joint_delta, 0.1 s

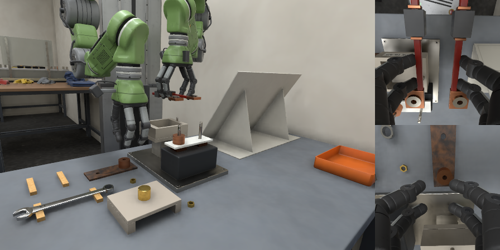R joints -12 -15 23 102 123 144 -56, 390 -130 86, 0 0 -100, -98 -21 0, 30, tips 18 -23 147, 18 24 147, -18 23 147, -18 -23 146. L joints -37 -53 73 95 117 152 75, 281 46 181, 0 0 -100, -20 98 0, 52, tips 18 34 147, 18 -34 146, -18 -34 146, -18 34 146. Torso joints 820. Base. Camera 948 -262 271, -86 45 -25, 46 89 5

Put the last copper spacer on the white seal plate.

R515494451513559417546501t500500500i500501500m500500500r500500500 L500499503499499502499485t500481496i500530490m500529491r500470490 B500500500
